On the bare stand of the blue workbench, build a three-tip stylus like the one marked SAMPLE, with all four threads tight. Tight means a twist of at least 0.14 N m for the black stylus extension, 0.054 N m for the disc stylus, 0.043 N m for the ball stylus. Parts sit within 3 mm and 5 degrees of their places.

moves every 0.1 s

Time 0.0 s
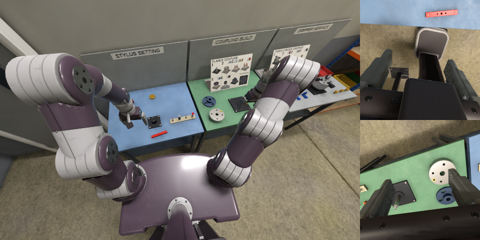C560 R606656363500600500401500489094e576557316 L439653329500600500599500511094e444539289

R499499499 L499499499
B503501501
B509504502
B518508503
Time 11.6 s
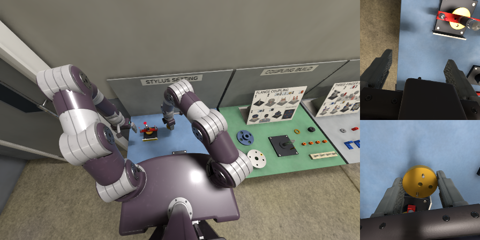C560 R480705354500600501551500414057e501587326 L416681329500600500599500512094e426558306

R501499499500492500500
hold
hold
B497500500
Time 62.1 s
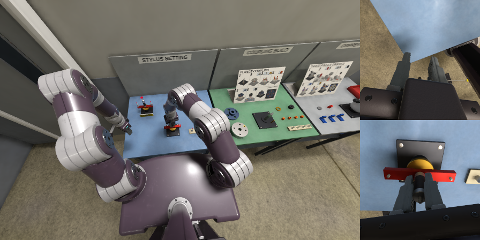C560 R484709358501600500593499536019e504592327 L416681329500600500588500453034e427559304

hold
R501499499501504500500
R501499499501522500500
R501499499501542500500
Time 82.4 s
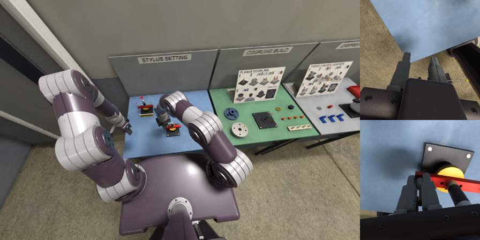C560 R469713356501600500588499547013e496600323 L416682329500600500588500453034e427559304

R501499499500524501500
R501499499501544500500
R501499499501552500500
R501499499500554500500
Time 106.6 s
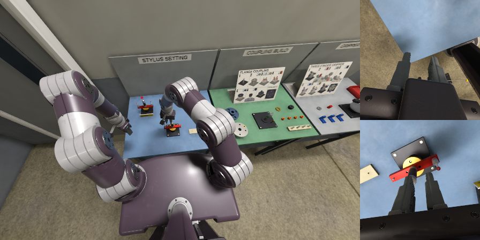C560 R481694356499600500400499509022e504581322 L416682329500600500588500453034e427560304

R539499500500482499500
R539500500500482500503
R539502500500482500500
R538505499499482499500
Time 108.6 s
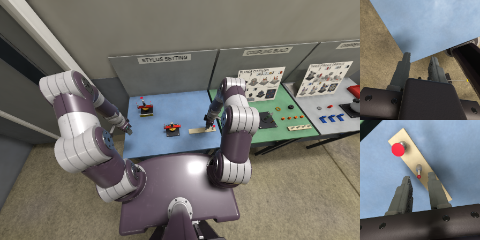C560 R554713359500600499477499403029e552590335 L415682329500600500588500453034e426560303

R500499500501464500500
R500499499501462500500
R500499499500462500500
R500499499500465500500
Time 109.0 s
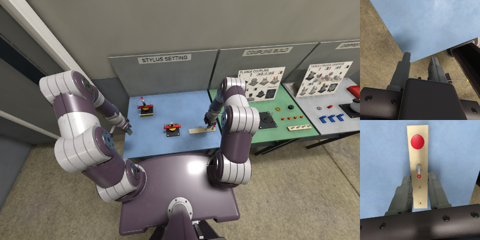C560 R554712359500600500534500406029e552590335 L416682329500600500588500453034e427560304

R500499499500479500500
hold
hold
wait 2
R500500499
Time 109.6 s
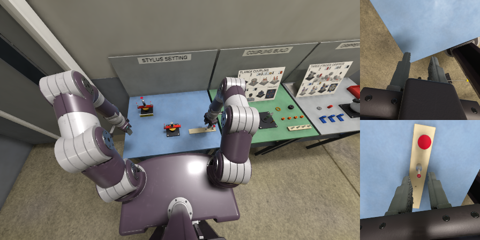C560 R554712359500600500545500411029e552590335 L416682329500600500588500453034e427560304

R499500499
hold
hold
hold
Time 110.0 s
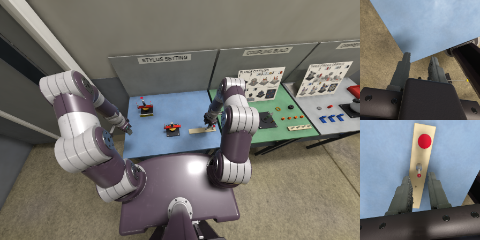C560 R554713359500600500545500411029e552590335 L416682329500600500588500453034e427560304

R500506499501494500500
R501513500501489500500
R501518500500487500500
R500521500500487500500
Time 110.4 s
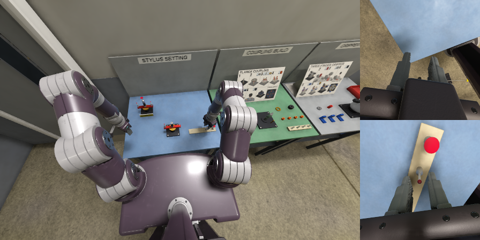C560 R554719359500600500559500419029e552595337 L416682329500600501588500453034e427560304

R500523499500488500500
R500522499501488500500
R500518499501492500500
R500513499500496500500
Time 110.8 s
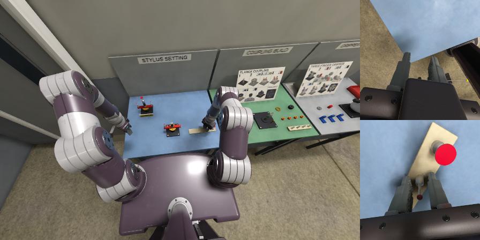C560 R554729359500600500570500428029e552604338 L416682329500600500588500453034e426560303

R500506499
hold
hold
R500499499501500500471
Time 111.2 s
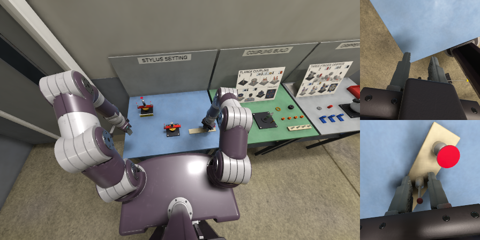C560 R554730359500600500570500429029e552606338 L416682329500600500588500453034e427560303

hold
hold
hold
R501498500
R500492500
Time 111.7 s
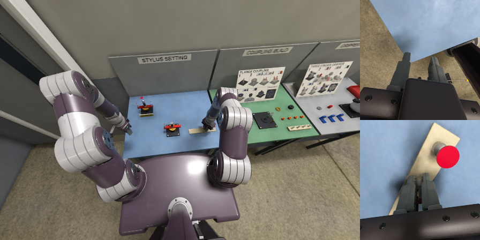C560 R554729359500600500570500429013e552606338 L416682329500600500588500453034e427560303

R500484499
R500472499
R500464499
R500467498
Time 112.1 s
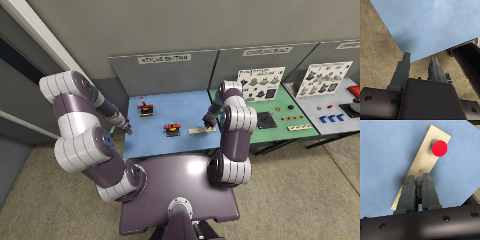C560 R554717359500600501570501429013e552595337 L416682329500600500588500453034e426560303

R500475498
R500486499
hold
hold
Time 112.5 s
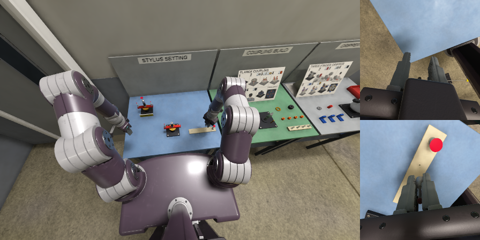C560 R554712359500600500570500429013e552589335 L416682329500600500588500453034e427560304

hold
hold
R490498498500494500500
R478497498500488500500
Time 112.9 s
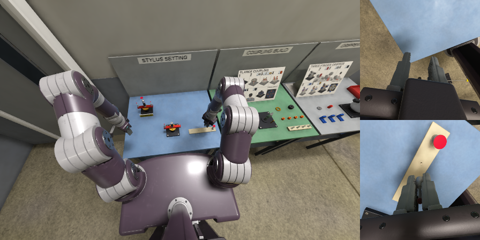C560 R550712359500600500575500434013e550589335 L415682329500600500588500453034e426560304

R471497497500485500500
R468496497500483501500
R467496497500482501500
R467496497500482501500
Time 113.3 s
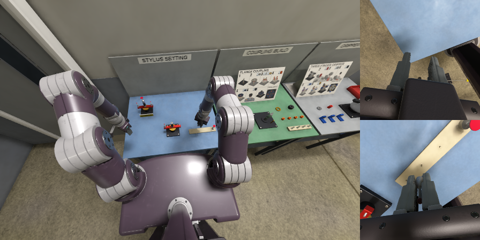C560 R536710358500600500590500456013e540587335 L416682329500600500588500453034e427560303

R467497497500482500500
R468497497500483500500
R467496497500483501500
R467496497500482501500
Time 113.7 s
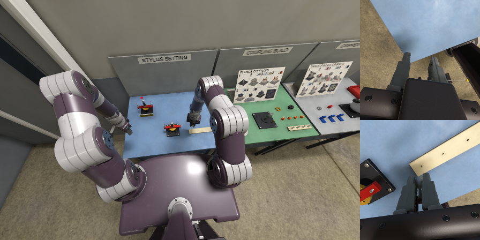C560 R522709357501600500598500481013e529587333 L416682329500600500588500453034e427560304

R467496498500482501500
R468496498500482501500
R468496497500482501500
R468497497500483501500
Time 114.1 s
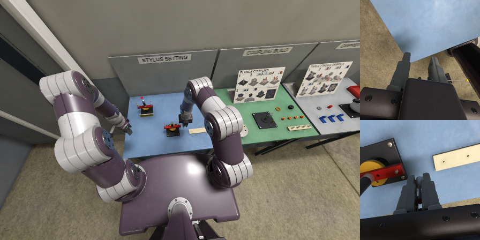C560 R507708356500600501600500509013e519586330 L416682329500600500588500453034e427560304

R472497497500485500500
R478497498500488500500
R487498499500493501500
hold
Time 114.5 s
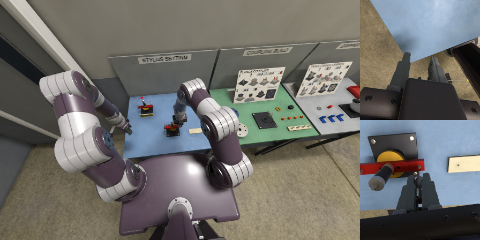C560 R499707355500600500597500524013e513587328 L416682329500600500588500453034e427560304

hold
R502499499500500500500
hold
hold
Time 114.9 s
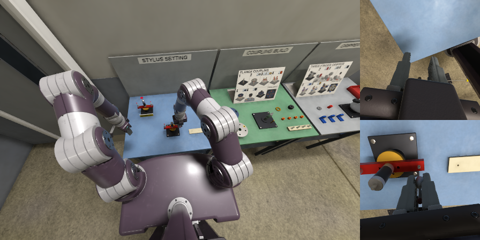C560 R499707355500600500597500524013e512587328 L416682329500600500588500453034e427560304

R500503505
R499506510
R499507509500501500500
R500507505500503500500
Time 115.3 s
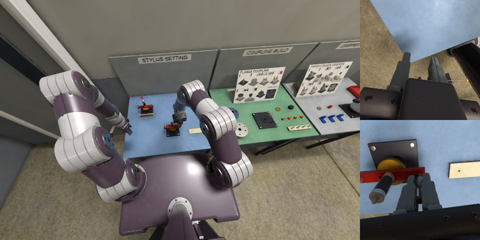C560 R498710359500600500597500523013e512590330 L416682329500600500588500453034e427560303

R501506501501507500500
R501505499501511500500
R501504498500512500500
R501504499500511500500
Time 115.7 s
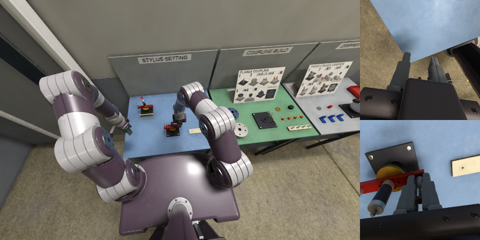C560 R498712359500600500600500507013e512593331 L416682329500600501588500453034e427560304

hold
R501501499500502500500
hold
hold
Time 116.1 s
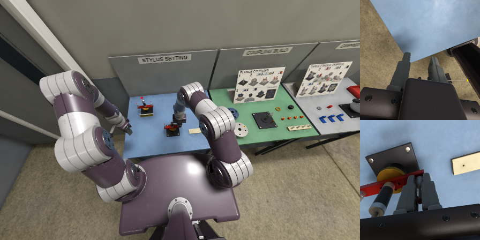C560 R498712359500600500600500503013e512593331 L416682329500600501588500453034e427560304

R501501499500522500500
R501501499501545500500
R501501499501552500500
R501501499500552500500
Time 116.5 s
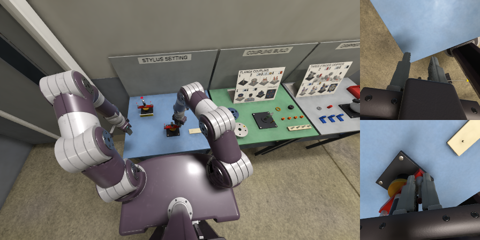C560 R498712359500600500582500443013e512593331 L416682329500600501588500453034e427560304

R501501499500552500500
R501501499500553500500
R502501499500552500500
R502501499500552500500
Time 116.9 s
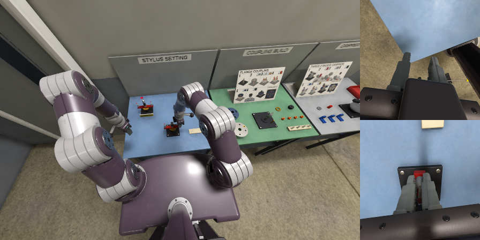C560 R498712359500600500516500401013e513593331 L416682329500600500588500453034e427560304

R502501499500552500500
R502501498500553500500
R502501498500553500500
R502501498500552499500
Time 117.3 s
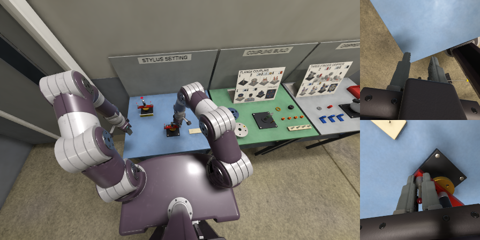C560 R498713359500600500440500420013e513593331 L416682329500600500588500453034e427560304

R502501498500552499500
R502501498500553500500
R501501498500553500500
R501501498500552500500
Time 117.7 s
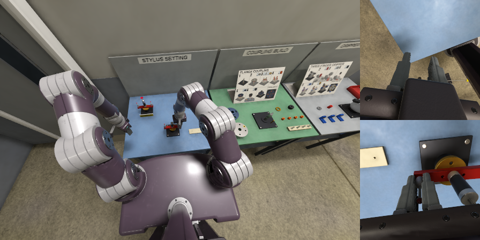C560 R498713360500600500401500489013e512593331 L416682329500600500588500453034e427560304

R501501497500552500500
R501501497500553500500
R501501497500553500500
R501501498500553500500
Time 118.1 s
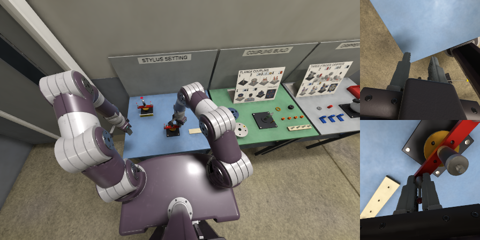C560 R498713359500600500423500564013e512593330 L416682329500600500588500453034e427560303

R500501498500552500500
R500501498500553499500
R500501498500553499500
R500501498500553500500
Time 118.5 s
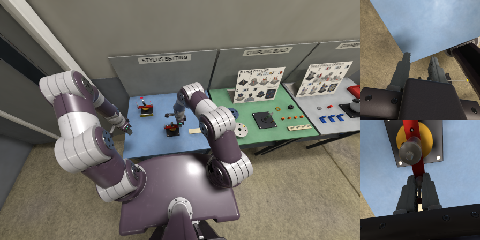C560 R498713360500600500493500600013e512594331 L416682329500600501588500453034e427560304

R500501498500552500500
R500501498500553500500
R500501499500553500500
R500501499500549500514
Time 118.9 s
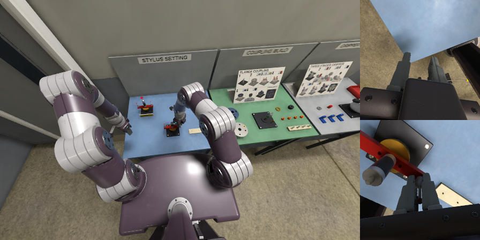C560 R498713359500600500567500575014e512594331 L416682329500600501588500453034e427560304

R500501499500530500509
R500500499500510500500
hold
R501499499501496500500
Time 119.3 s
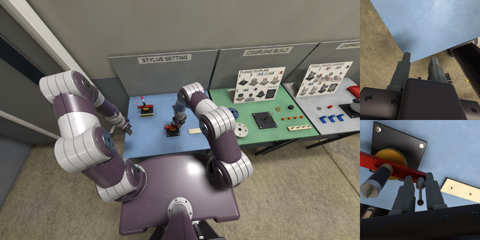C560 R498713359500600500578500562022e513594330 L416682329500600500588500453034e427560303

R501499499500477500500
R501499499500456500500
R501499499500447500500
R501499499500446500500
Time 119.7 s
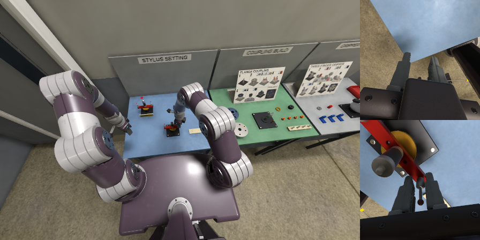C560 R498713359500600500524500597022e512594330 L416682329500600500588500453034e427560304

R501499499500446500500
R501500499500446500500
R501500499499446501500
R501499499499446501500
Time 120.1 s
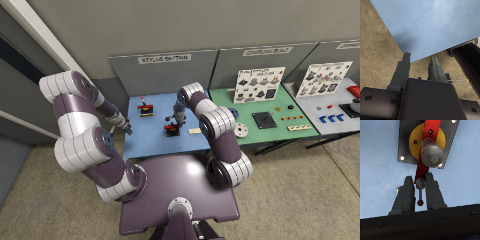C560 R498713359500600500444500583022e512594331 L416682329500600500588500453034e427560304

R501499500500446500500
R501499500500446500500
R501499499500446500500
R501499499500445500500
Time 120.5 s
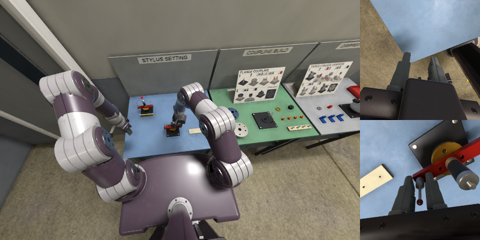C560 R498713359500600500401500514022e512594330 L416682329500600500588500453034e427560303

R501499499500446500500
R501499499499446500500
R501499499499446500500
R501500499500446501500
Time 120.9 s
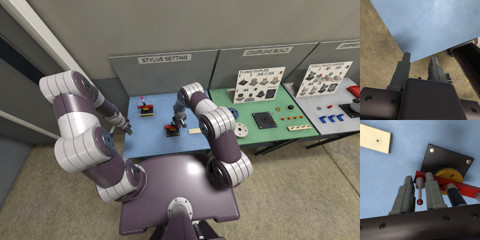C560 R498713359500600500424500435022e512594331 L416682329500600500588500453034e427560304

R500500499500446501500
R500499499500446500500
R501499500500446500500
R501499500500446500500
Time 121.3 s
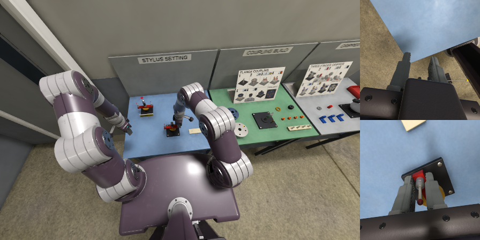C560 R498713359500600500497500400022e512594331 L416682329500600500588500453034e427560304

R501499499500446500500
R501499499500445500500
R501499499500446501500
R501499499500446501500
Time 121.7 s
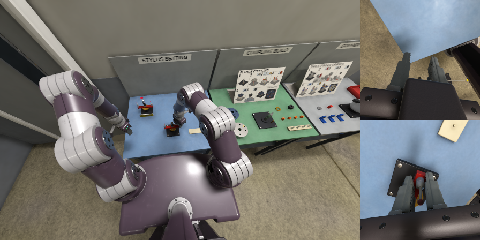C560 R498713359500600500572500431022e512594331 L416682329500600500588500453034e427560304

R501499499500446500500
R501499499500446500500
R501499499500445501500
R501499500500449501500
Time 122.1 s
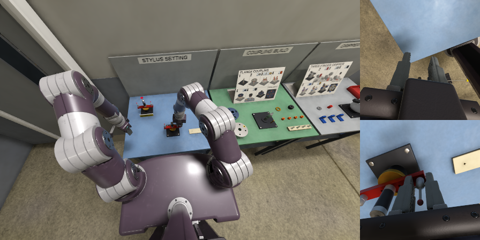C560 R498713359500600500600500507022e512594331 L416682329500600500588500453034e427560304

R501499500500470500500
R501500499500490500500
hold
hold
